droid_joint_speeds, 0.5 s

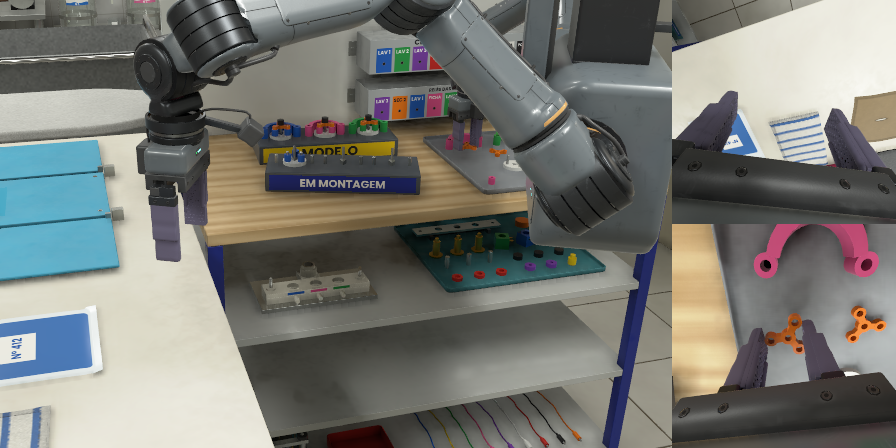R joints 12 118 -60 86 -45 30 -46, 199 -755 41, 0 0 -100, -80 -60 0, 39. L joints 138 -6 126 78 74 53 -153, 529 414 305, 0 0 -100, 0 100 0, 94. Torso joints 380. Base. Camera 190 1344 770, 14 -90 -42, -99 -17 2

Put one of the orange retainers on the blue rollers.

[-0.25, 0.06, 0.69, 0.15, -0.35, -0.02, 0.24, 0.62, 0.00, 0.00, 0.00, 0.00, 0.00, 0.00, 0.00, 0.00, 0.000, 0.000, 0.000, 0.000]
